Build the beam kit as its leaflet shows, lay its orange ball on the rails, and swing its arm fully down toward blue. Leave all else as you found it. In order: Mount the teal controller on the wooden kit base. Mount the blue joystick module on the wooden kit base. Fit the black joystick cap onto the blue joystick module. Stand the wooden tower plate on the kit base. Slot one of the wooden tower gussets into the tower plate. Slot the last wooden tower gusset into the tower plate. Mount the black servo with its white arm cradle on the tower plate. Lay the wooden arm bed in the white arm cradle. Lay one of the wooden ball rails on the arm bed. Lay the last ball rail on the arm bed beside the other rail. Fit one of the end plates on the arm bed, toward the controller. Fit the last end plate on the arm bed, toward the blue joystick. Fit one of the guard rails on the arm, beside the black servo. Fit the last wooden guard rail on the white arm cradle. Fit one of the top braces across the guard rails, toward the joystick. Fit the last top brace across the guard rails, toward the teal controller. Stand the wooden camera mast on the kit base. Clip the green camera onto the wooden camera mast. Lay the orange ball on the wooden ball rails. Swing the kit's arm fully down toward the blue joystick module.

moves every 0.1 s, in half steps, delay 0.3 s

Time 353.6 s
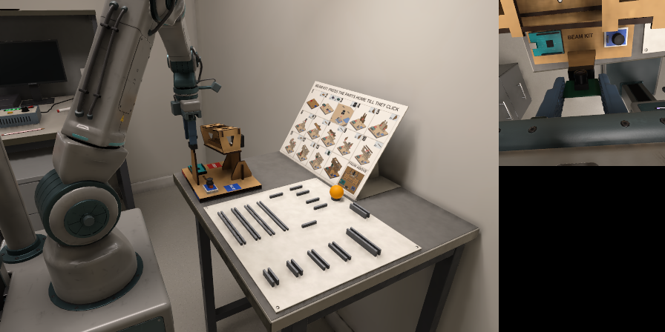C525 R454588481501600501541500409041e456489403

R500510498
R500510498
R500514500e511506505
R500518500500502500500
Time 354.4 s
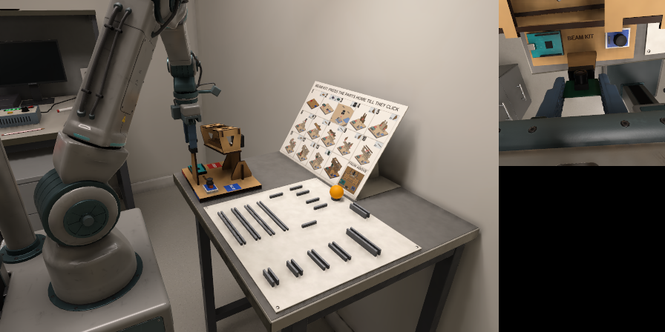C525 R453591481501600501541501409041e457490403

R500504500
R500498500
hold
hold
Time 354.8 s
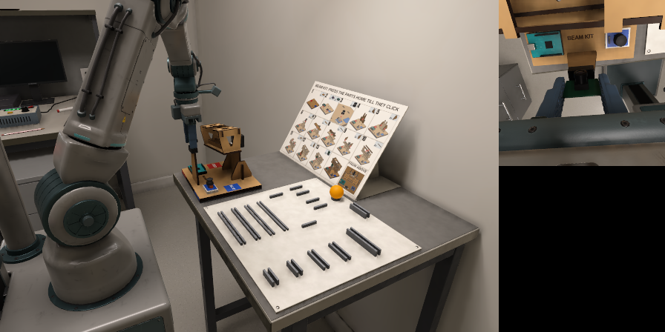C525 R453591481501600501541500409041e457490403

R500498500500500498511
hold
hold
hold
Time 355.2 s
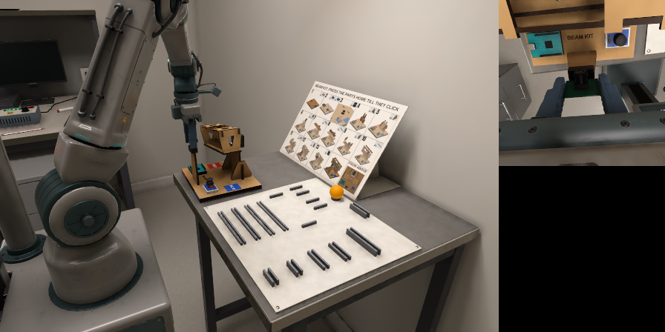C525 R453590481501600501541500409052e457490403

R500494498
R500478498
R500456500
R500432500500502500500
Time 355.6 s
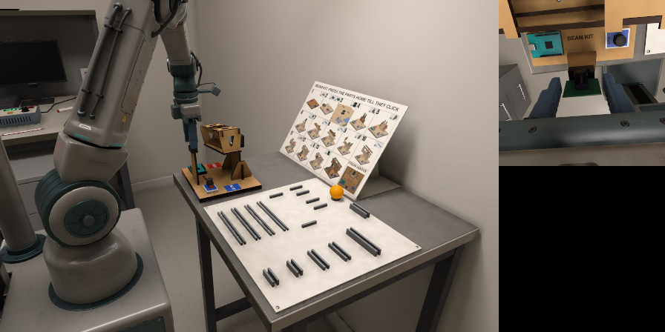C525 R454590481501600501541500409052e457490403

R504412499
R515396497500502500500
R534396494500502500500
R565420487
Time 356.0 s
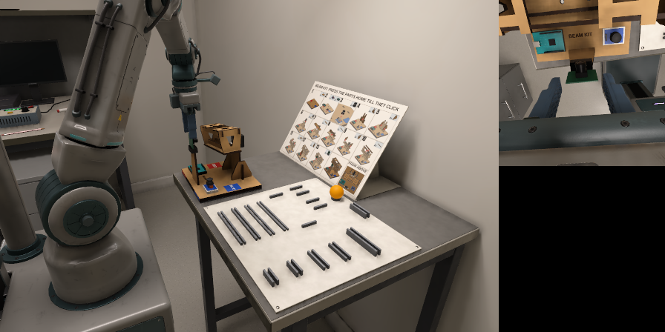C525 R454578481501600501540500408052e453487398

R593456479500504502500e521500480
R611498475e538508486
R615526474498504500500
R615542474
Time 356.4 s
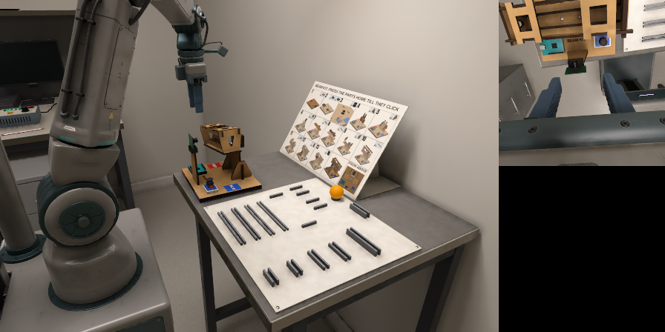C525 R465561478501600501539501408052e451484393

R613544475500504500500
R613546474
R613544474500504500500
R611544475
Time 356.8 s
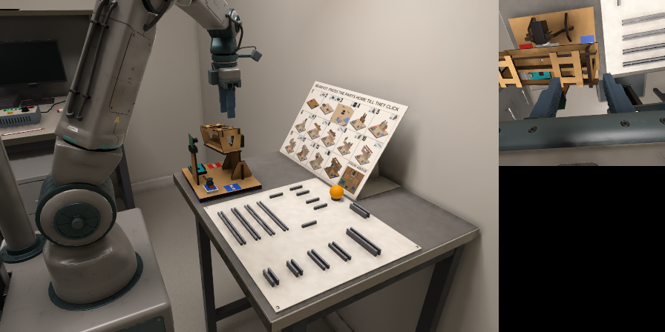C525 R488568473501600500537500407052e461488392

R611546475500502498500
R611546475500502498500e564540499
R613544475500504498500
R613544475
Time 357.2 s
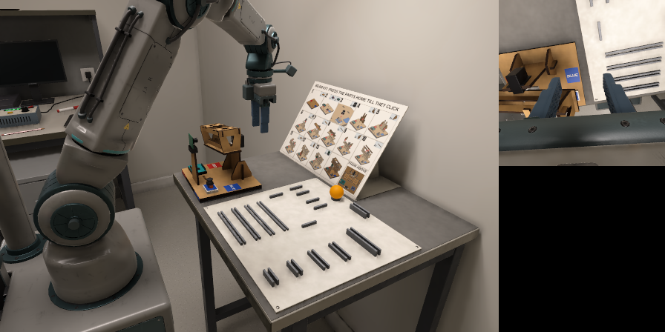C525 R510577468501600500535500406052e472494393

R611544475500504500500
R611544475
R608546477
R602550477500502498500
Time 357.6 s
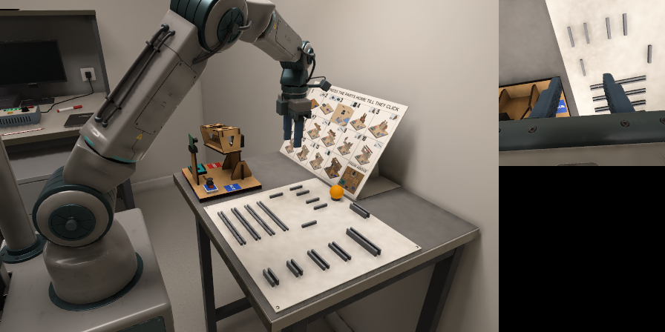C525 R533586463501600500533500406052e485503393

R589554480500504498500
R569560486
R545564490
R526562494500502498500e526538502
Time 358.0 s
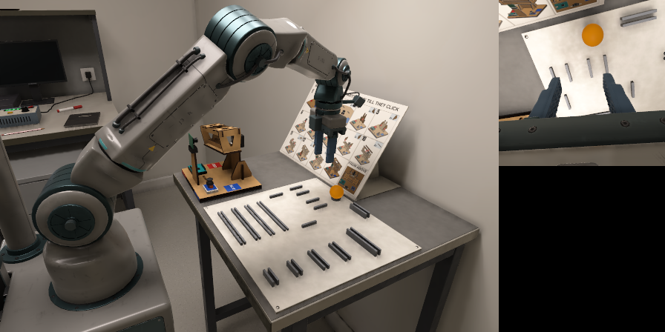C525 R554596459501600500531500405052e496515395

R513552497
R504542499
R502528500500500500500
hold
